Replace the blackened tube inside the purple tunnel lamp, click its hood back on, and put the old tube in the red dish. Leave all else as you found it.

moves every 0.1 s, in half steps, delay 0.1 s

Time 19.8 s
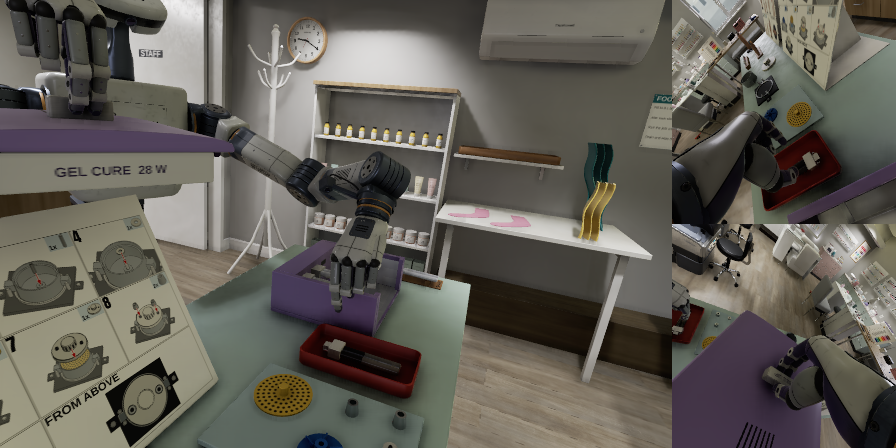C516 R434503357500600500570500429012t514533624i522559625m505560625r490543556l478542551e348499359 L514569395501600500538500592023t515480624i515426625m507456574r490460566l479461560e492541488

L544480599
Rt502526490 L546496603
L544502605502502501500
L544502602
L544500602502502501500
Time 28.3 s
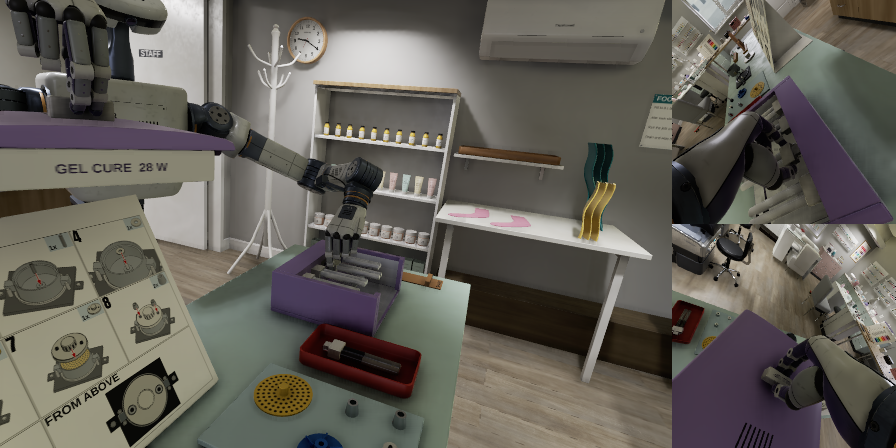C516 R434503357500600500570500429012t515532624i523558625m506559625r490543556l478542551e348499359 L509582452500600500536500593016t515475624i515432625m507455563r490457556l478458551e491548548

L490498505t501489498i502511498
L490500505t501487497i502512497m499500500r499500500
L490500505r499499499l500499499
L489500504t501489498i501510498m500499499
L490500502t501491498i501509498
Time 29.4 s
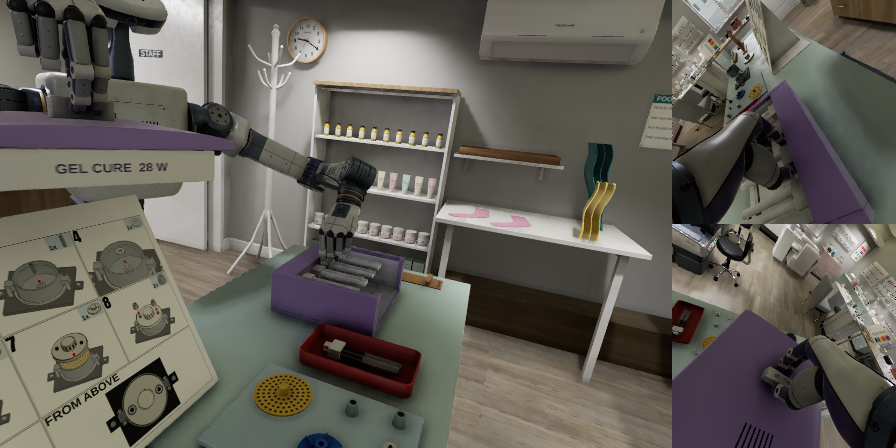C516 R434503357500600500570500429012t515532624i523558625m506559625r490543556l478542551e348499359 L506582454500600500536500593016t514475624i515432626m507456565r490458558l478459552e490547550

Lt500501500i500499500m500499499l500499499
Lt500503500i500497500
Lt500505500i500495500m500500499l500500499
Lt500504500i500496500
Lt500502500m500501504r500501502l500501501
Lm500501505
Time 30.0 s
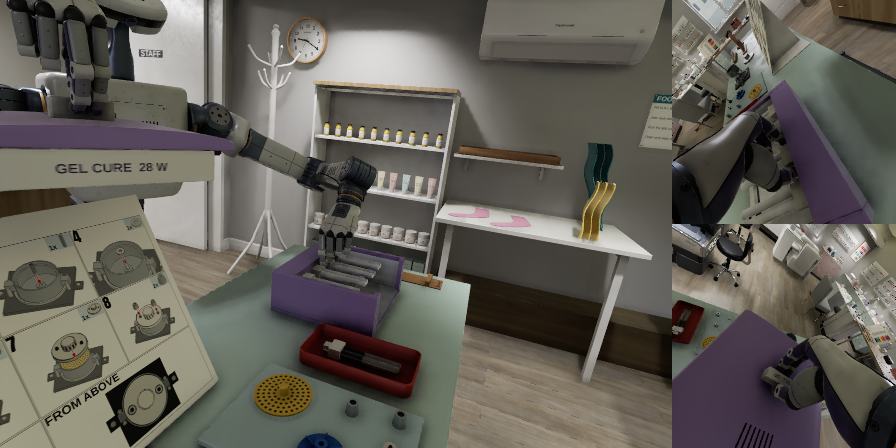C516 R434503357500600500570500429012t515532624i523558625m506559625r490543556l478542551e348499359 L506582454500600500536500593023t514479624i515428626m507455564r490457557l478458551e490547550

L500498500t501501500i500498500
L500486500r500500502l501500502
L500472500500498500500
L495460503500494500500m500500502r500500502l500500502
L486456507500490500500i500501500m500501504r500500502
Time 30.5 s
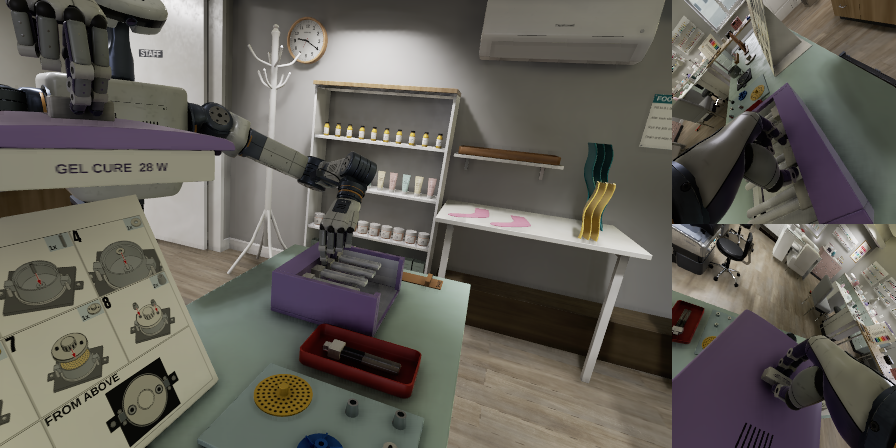C516 R434503357500600500570500429012t515532624i523558625m506559625r490543556l478542551e348499359 L506578454500600500535500594024t515480624i515426626m507456568r490458560l478459554e491546550

L478466510500484500500m500501504l500500502
L474480512500478500500m500500503r500500502l501502503
L477492512500480500500r500500502l501502503
L483496507500486500500m500500502r500500502l501501503
L490498502
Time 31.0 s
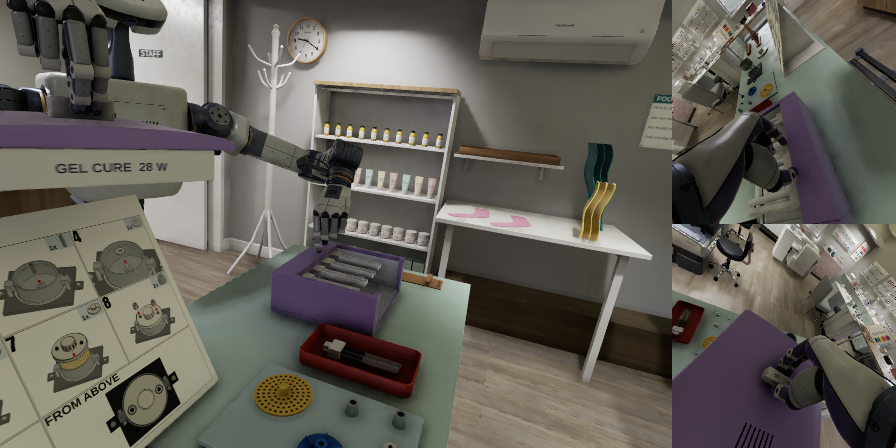C516 R434503357500600500570500429012t515532624i523558625m506559625r490543556l478542551e348499359 L501572456501600500520500598023t515480624i515426626m507457574r490458563l479461558e490541557

Lr500501501
Lr500501501
hold
Lr500501501
Ri498483493m499489495 L502500501500478500500t500511500i500489500
L502500501500442500500t500522500i500478500r500501501
L499500502500414500500
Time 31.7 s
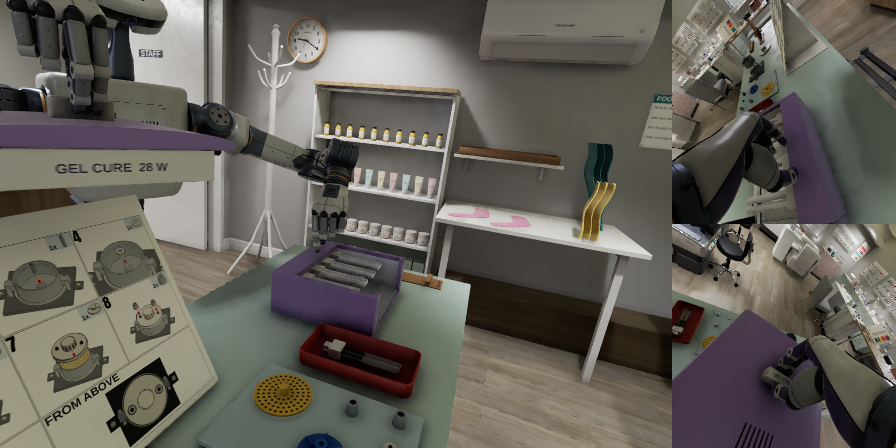C516 R434503357500600500570500429012t515532624i524558625m506559625r490543556l478542551e348499359 L501572456501600500509500600033t515486624i515420626m507457574r490460565l479461559e489539559

Ri497485493 L497500500500404500500
L498500499500402500500
L498500499500402500500
L501500498498402499500
L500500500498402499500
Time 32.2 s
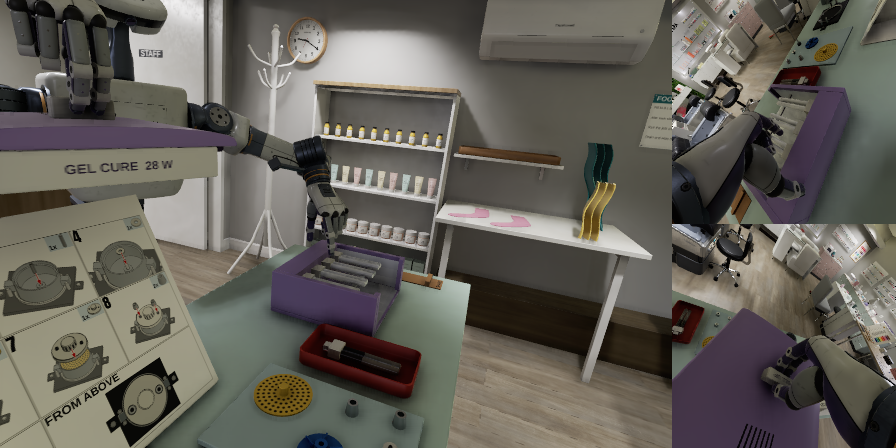C516 R434503357500600500570500429012t515532624i525558625m506559625r490543556l478542551e348499359 L500572456500600501439499579056t515502624i515405626m507457574r490460566l479461559e489542557

L498502499500422500500
L498506499503458500500
L500512500503488500500
L500514503
L499514502
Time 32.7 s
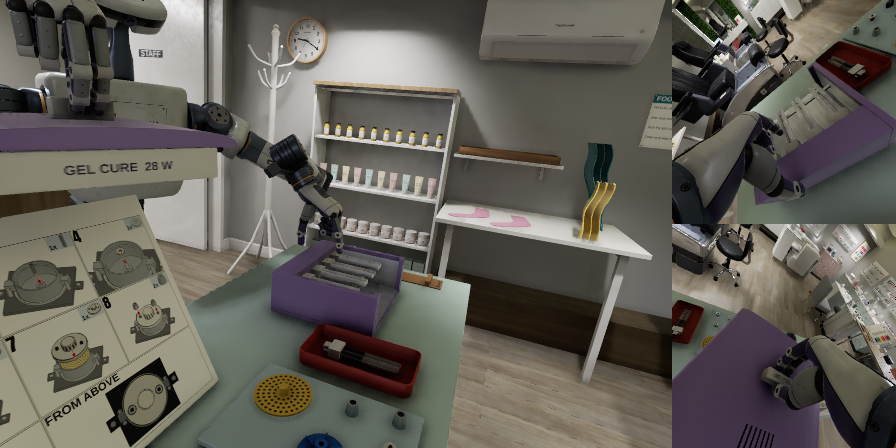C516 R434503357500600500570500429012t515532624i525558625m506559625r490543556l478542551e348499359 L500573456500600500407501538056t515502624i515405626m507457574r490460566l479461559e490552544

L499516502
L498516499
hold
hold
hold
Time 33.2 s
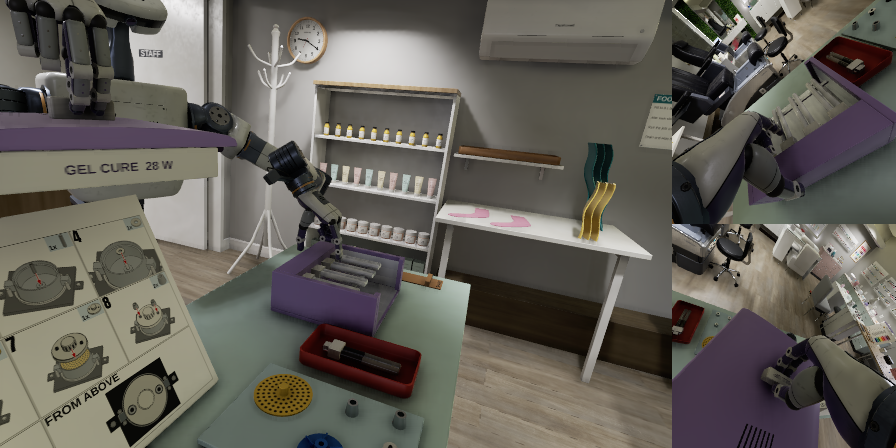C516 R434503357500600500570500429012t515532624i525558625m506559625r490543556l478542551e348499359 L500576456500600500408500538056t515502624i515405626m507457574r490460566l479461559e490553545

L500508503t500493500i500505500
L500514500t500487500i500511500
L500516500t500487500
L500512500t500498500i500510499
Lt500497500i500501500
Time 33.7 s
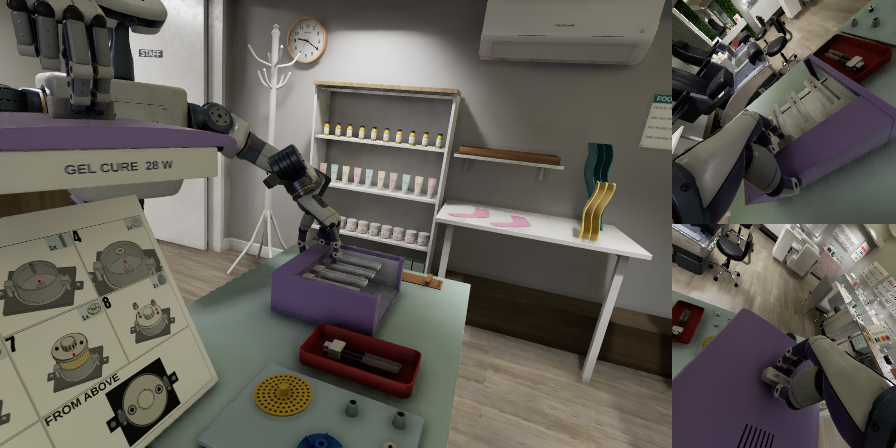C516 R433503357500600500570500429012t515532624i525558625m506559625r490543556l478542551e348499359 L500578456501600500408501538044t515495624i515414625m507457574r490460566l479461559e489553546

Lt501487500i501509500m500500498r500500498l500500499
Lt501489500i501507500m500500497r500500497l500500498
Lt501490500
Lt501489500i501508500m500500498r500499498l500499498
Lt501488500i501509500m500500498
Lt501487500i501510500r500499499
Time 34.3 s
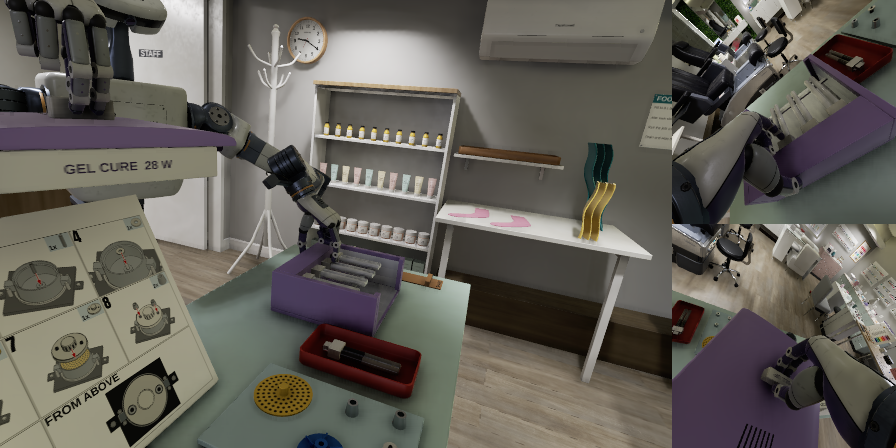C516 R433503357500600500570500429012t515532624i525558625m506559625r490543556l478542551e348499359 L500578456501600500408501538043t515494624i515415625m507457570r490459562l478460556e489553546

Rt505528489i496484494 Lt501485500i501511500m500500498r500500499l501500499
Lt501484500i501512500r500500499
Lt501483499i501513499r500500499
Lt501483499i501512499m500499499r500499499l500500499
Lt501482499i501513499r500499499
Lt501480498i501514499m500500499r500500499l500500499
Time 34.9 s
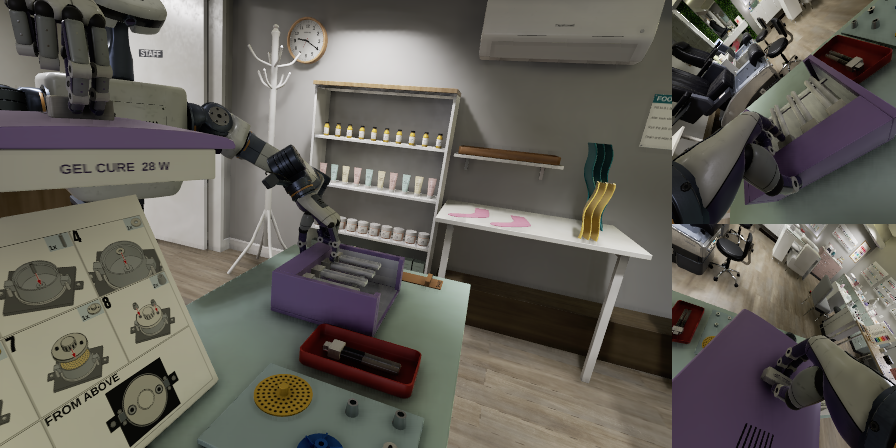C516 R433503357500600500570500429012t516532624i525558625m506559625r490543556l478542551e348499359 L500578456501600499408501538040t515492624i515418625m507456568r490459560l479460555e489553546

Lt501479498i501515499m500500499r500500499
Lt502478498i502516499r500500499
Lt502477498i502518498m500500499l500499499
Rt505528489i495483493 Lt502476497i502519497r500499499
Lt502474497i502520497m500500499
Lt502473497i502521497r500500499l500500499
Ri497482492m499490495 Lt502472496i502522497m500500499
Lt502471496i502523497r499500499
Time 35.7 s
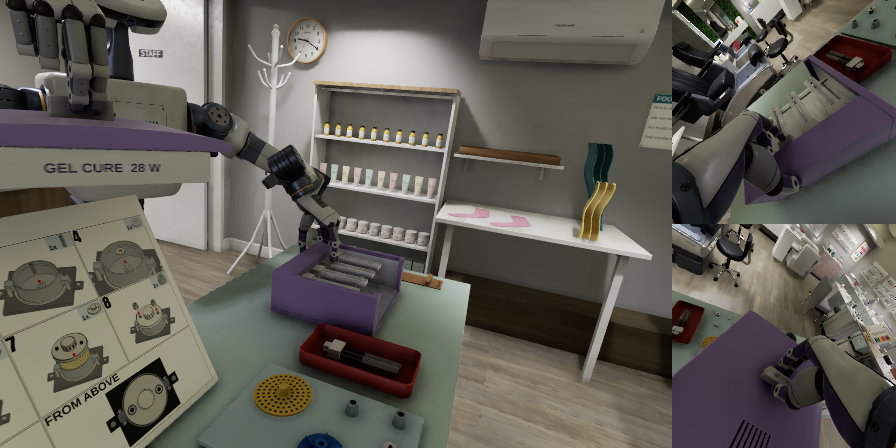C516 R433503357500600500570500429012t517532624i523559626m506558625r490543556l478542551e348499359 L500578456501600499408502538040t515492625i515418625m507456566r490458559l478459553e489553546

Lt501479498i501517498r500500499
Rt503528489i498481491m501492496 Lt500494500i500505500r500499500
Lt500502500i500499500r500500501
Lt500503500i500496500m500500501
Ri497482492m499490495 Lt500504500i500495500
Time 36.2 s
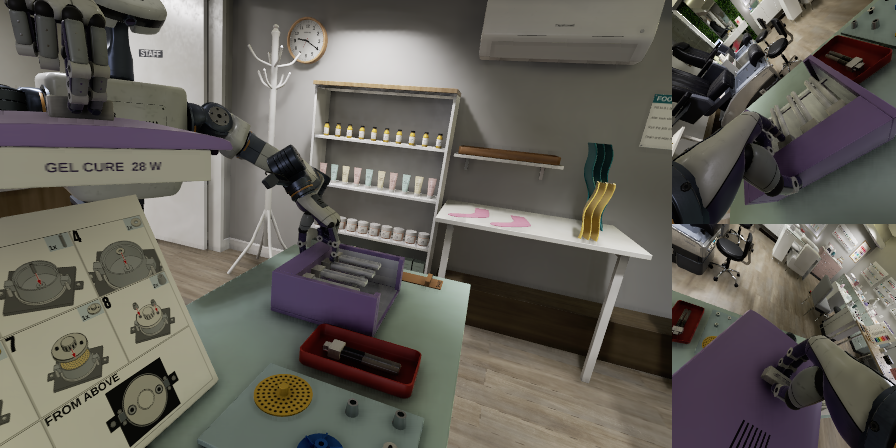C516 R433503357500600500570500429012t516532624i523558625m506559625r490543556l478542551e348499359 L500578456501600499408502538043t515495624i515418625m507456566r490458559l478459553e489553546

hold
Li500495500
Lt501498500i501494500
Lt500498500
Li501494500
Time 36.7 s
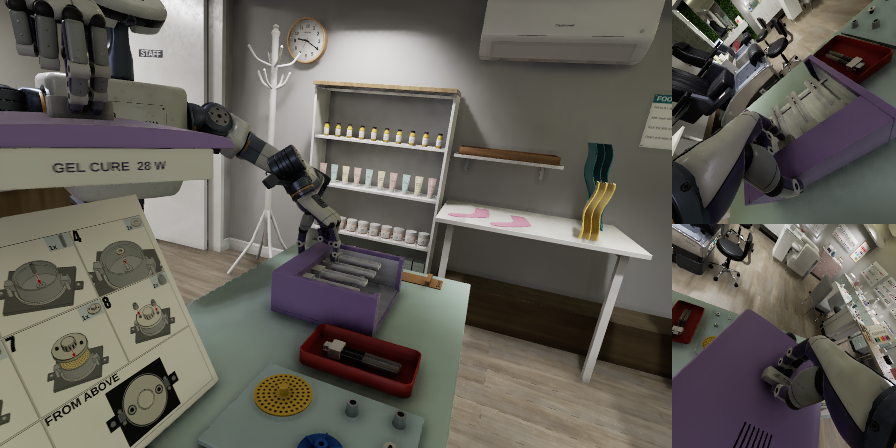C516 R433503357500600500570500429012t516532624i523559625m505559625r490543556l478542551e348499359 L500578456501600499408501538046t515497624i515415625m507456567r490458559l478459553e489553546

L502504501
L502488501i500495500
L503466500
L501438498i500497500l500500501
L498424499i500501500m500500501r500500501e521476473
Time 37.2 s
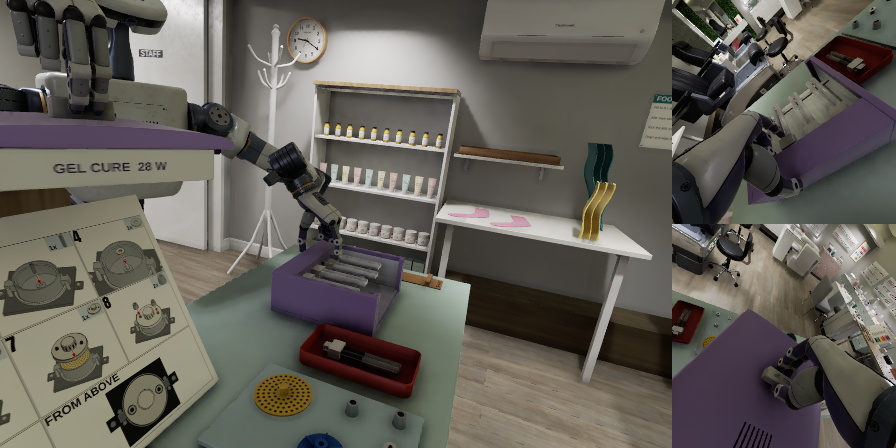C516 R434503357500600500570500429012t516532624i523558625m505559625r490543556l478542551e348499359 L500576456501600500408501538048t515496624i516410625m507456567r490458559l478459553e490553545

L497434500m500500504r500501503l500500502e520474477
L500454500m500500505r500501505e516472485
L502478501i499501500m500500505r500501505l501502503e508482494
Lr500501503l501502503e503492497
Rt503528489m500491496 Lm499500502r500500502l501501503
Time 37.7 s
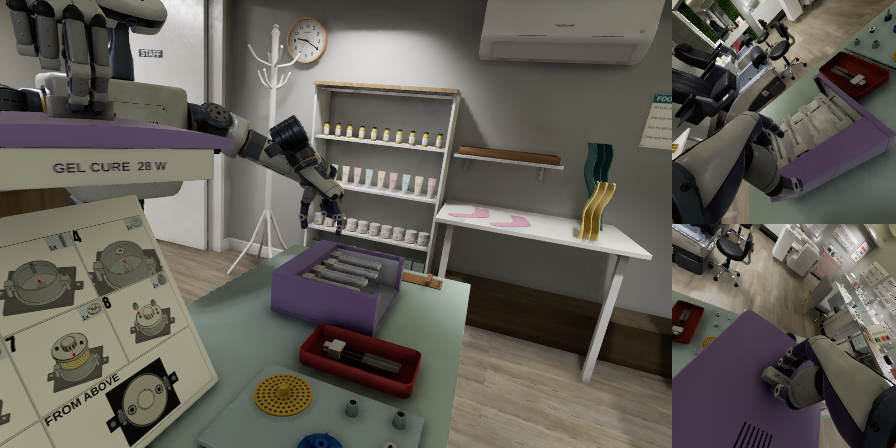C516 R434503357500600500570500429012t516532624i523558625m505559625r490543556l478542551e348499359 L500562456500600500408500538047t515496624i515411625m507456572r490460565l478460556e494547541

Lr500500501
Lt500501500i500499500m500500501l500500502
L500504500500500497500t500512500i500490501
L499512502497500492500
L496526502493500483500i500492499
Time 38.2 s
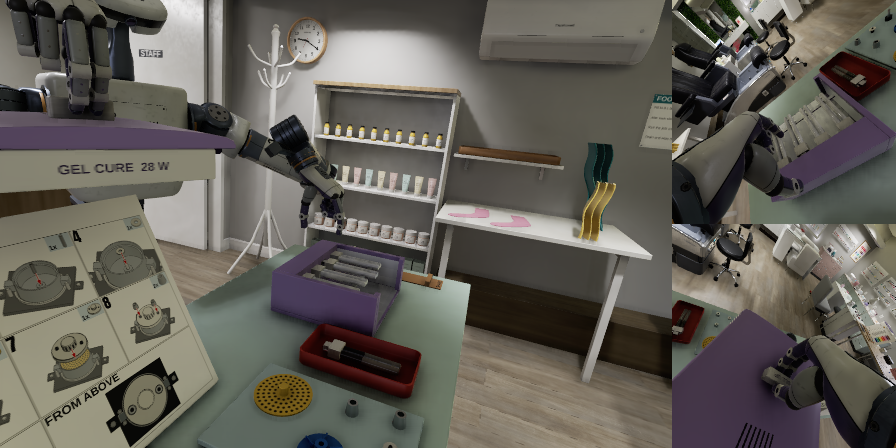C516 R434503357500600500570500429012t515532624i523558625m505559625r490543556l478542551e348499359 L500562456502600500408502538059t515504625i515403626m506456574r490460566l479461560e493547541

L495536503490500478500
L495540503490500475500
L495538503490500475500
L496534502493500483500
L499534502497500492500
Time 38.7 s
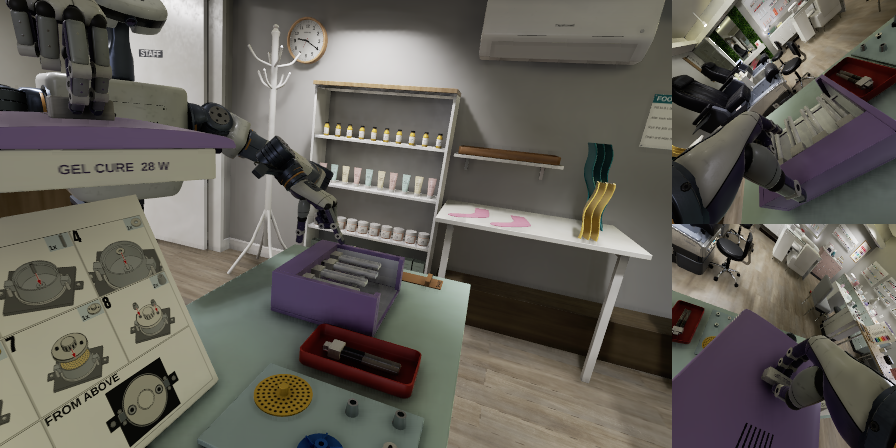C516 R434503357500600500570500429012t515532624i523558625m505559625r490543556l478542551e348499359 L500571457521598492410522537065t515508624i515401626m506456574r490460566l479461560e490550548

L500534500
L500534500
L499534502
L499532502
L500522500
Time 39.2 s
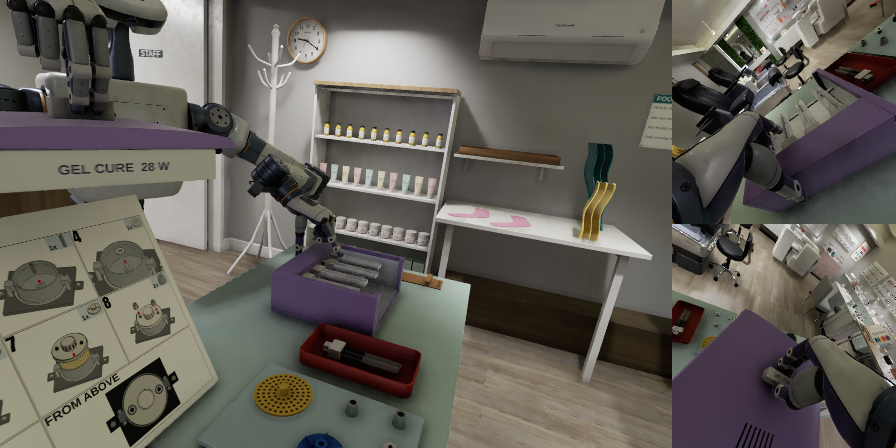C516 R434503357500600500570500429012t515532624i523558625m505559625r490543556l478542551e348499359 L500580457523597491410524537065t515508624i515401626m506456574r490460566l479461560e487553550

L500510500
hold
hold
Lt500499500
L498500499t500488500i500509500
L500500497
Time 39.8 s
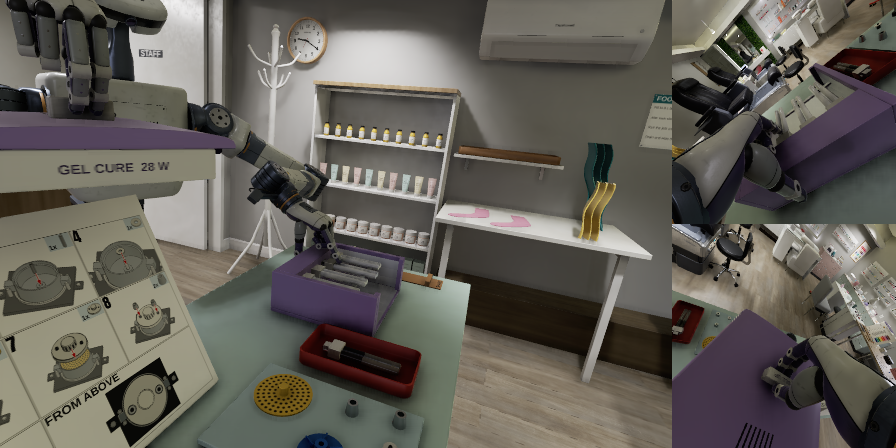C516 R434503357500600500570500429012t515532624i523558625m505559625r490543556l478542551e348499359 L500582457523597491410524537063t515507624i515401626m506456574r490460566l479461560e487553551

Lt500490499i500509499
Lt500490500i500510500
Lt500502500i500512500
Lt500502500i501513500
Lt500495500i501502500
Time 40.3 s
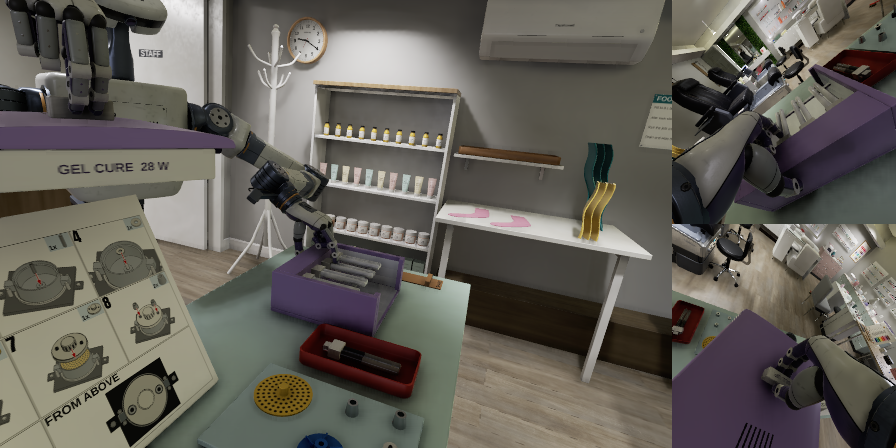C516 R434503357500600500570500429012t515532624i523558625m505559625r490543556l478542551e348499359 L500581456523597491410525537048t515498624i514412625m506456574r490460566l479461560e487554550

Lt501481500i502511501m500500498r500500498l500500498
Lt502469497i503523498m500500497r500500497l501500497
Lt502462494i503535495m500500497r500500497
Li503535494m500500497r500500497l501499497
Lt502468496i503530496m500500497r500500497
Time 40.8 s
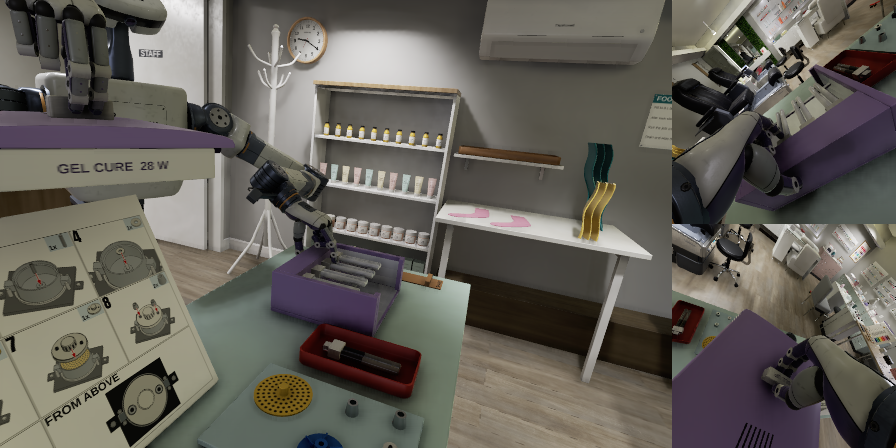C516 R433503357500600500570500429012t515532624i523558625m505559625r490543556l478542551e348499359 L500581456523597491411525537044t515493624i514413625m506456571r490460563l479461557e487554550

Lt502474497i503524498m500500497r500500497l500500498
Lt502473497i503521498m500500497r500500497l500500498
Lt502471496i503522497m500500497r500499498l500499498
Lt502470496i503523497m500500497
Lt502469495i503525496m500499498r500499499l500499499
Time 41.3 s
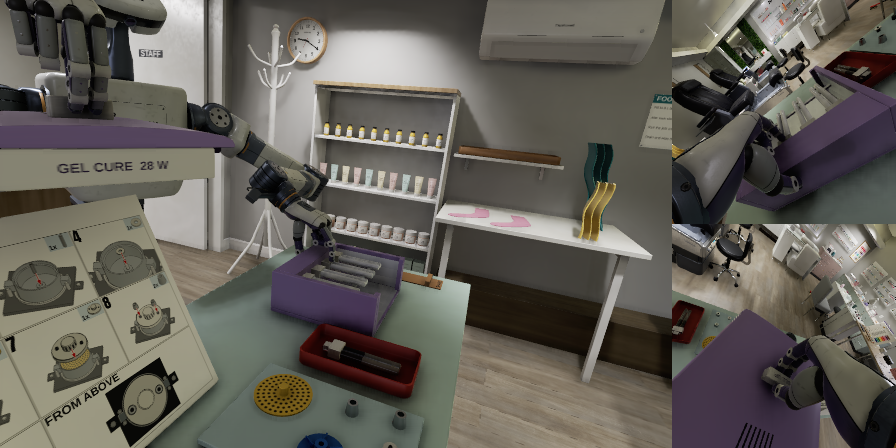C516 R433503357500600500570500429012t515532624i523558625m505559625r490543556l478542551e348499359 L499581457524597491411526537041t515493625i515418625m506456566r490460559l479460553e487554550

Lt502468495i503526496r499499499l500499499
Lt502467494i503527495r499499499
Lt502465494i503528495m500500499r500499499
Lt502464493i503529494r500499499l500500499
Lt502463493i503530494m500500499r500499498
hold
hold
Lm500500499
hold
hold
hold
hold
hold
hold
Lt503464493
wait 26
Rt503527489
hold
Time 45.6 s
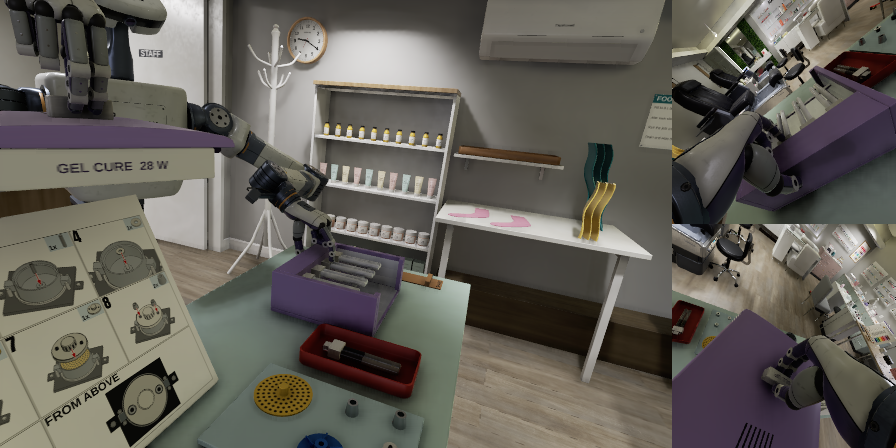C516 R433503357500600500570500429012t515532624i523558625m505559625r490543556l478542551e348499359 L499581457524597490411526537041t515493625i515418625m507455562r490457556l478459551e487554550

hold
hold
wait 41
Rt505527490i497481492
hold
hold
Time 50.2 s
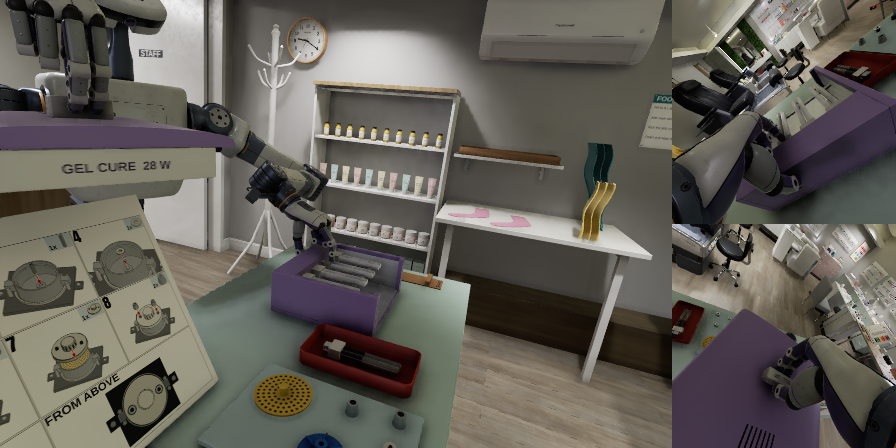C516 R433503357500600500570500429012t515531624i526557625m505559625r490543556l478542551e348499359 L499581457524597490411526537041t515493625i515418625m507455562r490457556l478459551e487554550

Rt505528489i495483492
hold
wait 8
Rt506529488
hold
hold
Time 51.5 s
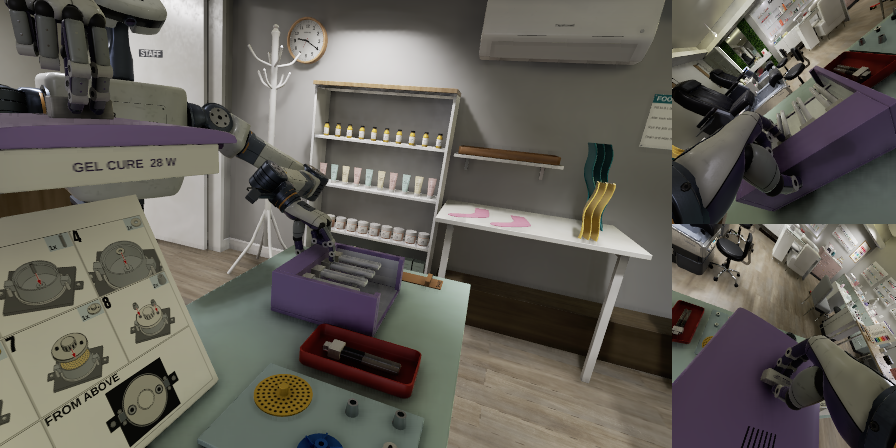C516 R433503357500600500570500429012t515531624i525557625m505559625r490543556l478542551e348499359 L499581457524597490411526537041t515493625i515418625m507455562r490457556l478459551e487554550

hold
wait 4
Rt507528489i495482492
hold
hold
hold
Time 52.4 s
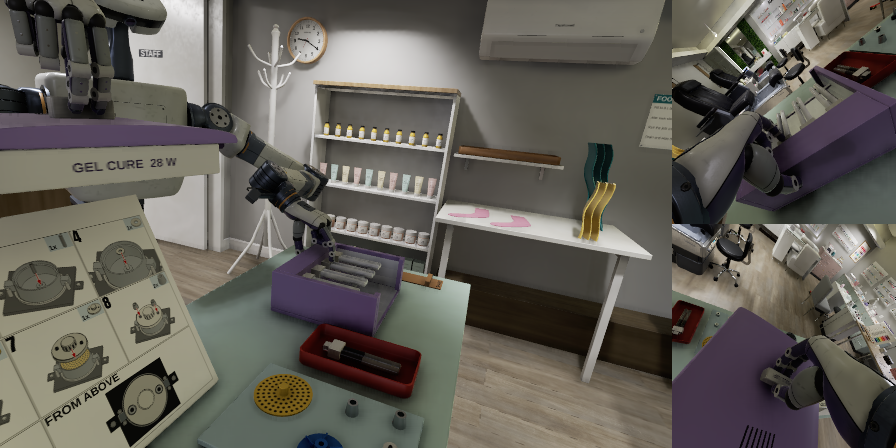C516 R433503357500600500570500429012t516531624i527557625m505559625r490543556l478542551e348499359 L499581457524597490411526537041t515493625i515418625m507455562r490457556l478459551e487554550

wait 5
Rt506529488i493482491
hold
hold
hold
Rt504528489i498479490m500493497
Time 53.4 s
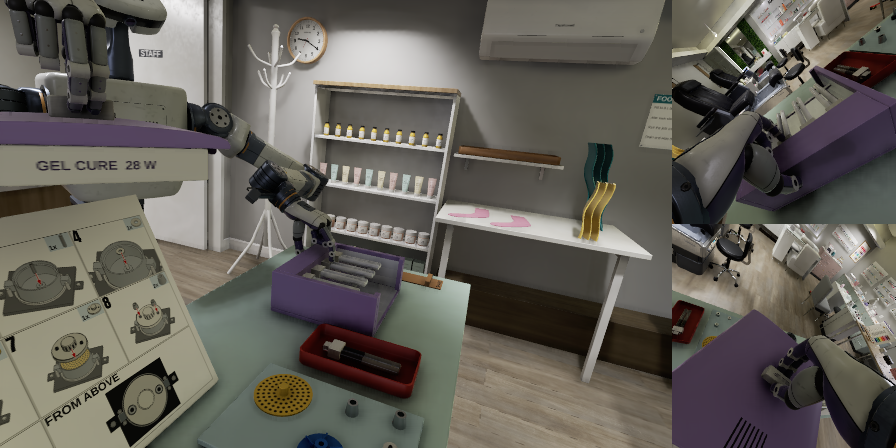C516 R433503357500600500570500429012t518531624i522559625m505558625r490543556l478542551e348499359 L499581457524597490411526537041t515493625i515418625m507455562r490457556l478459551e487554550

hold
hold
Rt503529488m500490495
L503508500
L503512500
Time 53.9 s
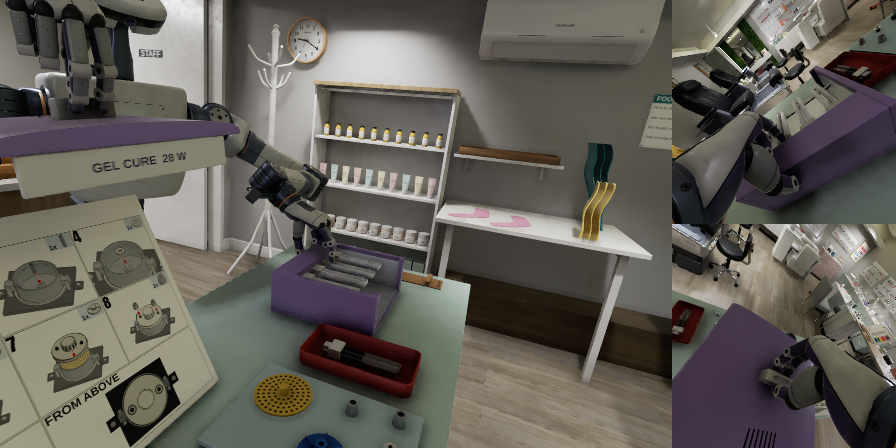C516 R433503357500600500570500429012t516530625i529555624m506560625r490543556l478542551e348499359 L499581457524597490411526537041t515493625i515418625m507455562r490457556l478459551e487554551

Rt506530488 L500512500t503464493
L499514502
L499514502
L499514502t503466494e503496500
L499512502
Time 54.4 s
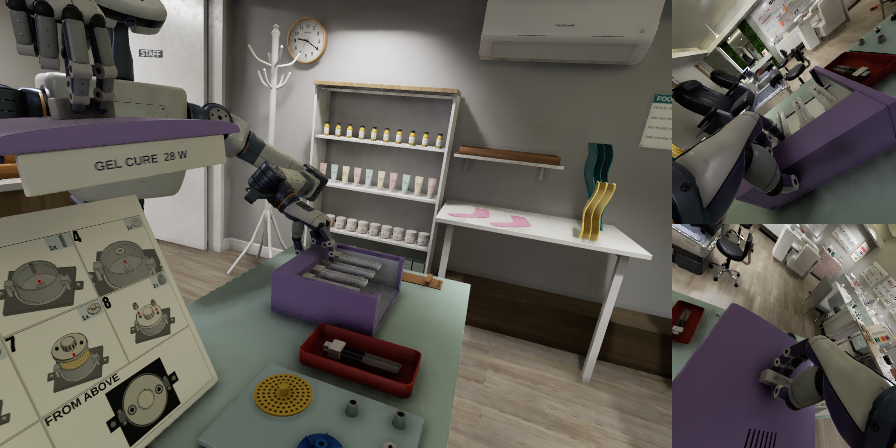C516 R433503357500600500570500429012t516530625i529555624m506559625r490543556l478542551e348499359 L499581457525596490411527537040t515490625i515416625m507455562r490457556l478459551e487553551

Rt507530488i490482491
L500512500t503468494
hold
hold
Rt507531487
hold
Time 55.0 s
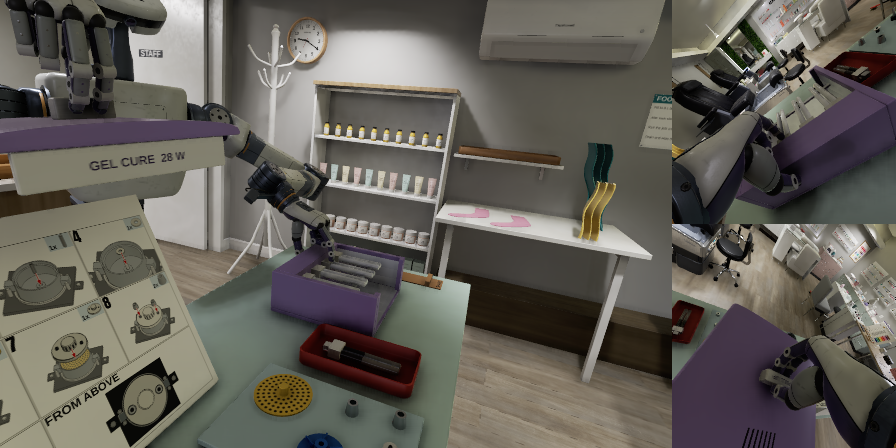C516 R433503357500600500570500429012t516530625i528555624m506559625r490543556l478542551e348499359 L499581457525596490411527537039t515490625i515415625m507455562r490457556l478459551e487553551

hold
hold
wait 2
Rt508530488
hold
hold
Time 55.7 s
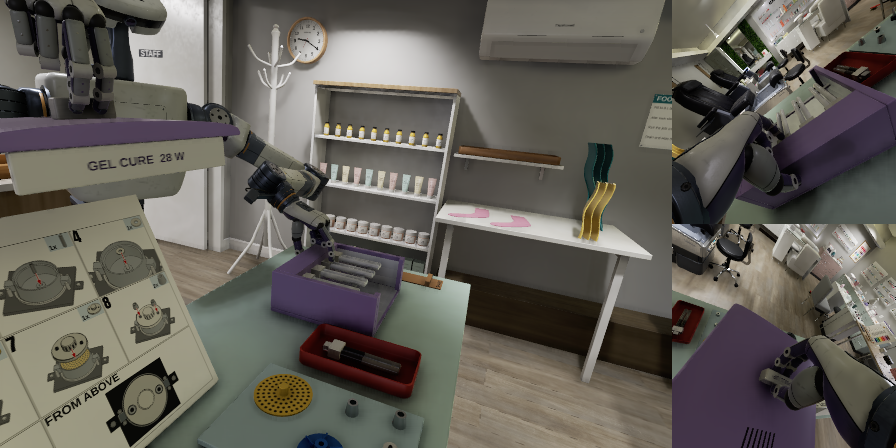C516 R433503357500600500570500429012t517530625i529555624m506559625r490543556l478542551e348499359 L499581457525596490411527537039t515490625i515415625m507455562r490457556l478459551e487553551

hold
hold
hold
hold
hold
hold
Rt507531487m500491496
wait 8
Rm499492497
hold
hold
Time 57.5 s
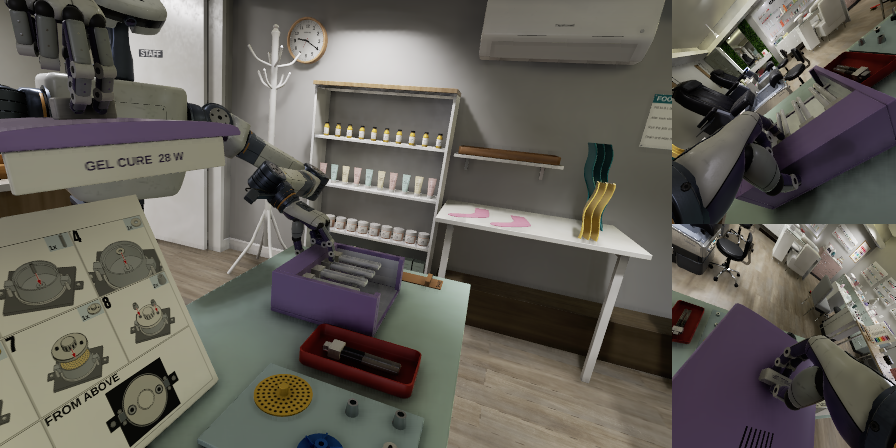C516 R433503357500600500570500429012t518530625i529555624m507559625r490543556l478542551e348499359 L499581457525596490411527537039t515490625i515415625m507455562r490457556l478459551e487553551

hold
hold
hold
hold
hold
hold
hold
hold
hold
Rt507532486m499491496
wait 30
Rt508531486m499490495
hold
hold
L501506498t502477497i502523497
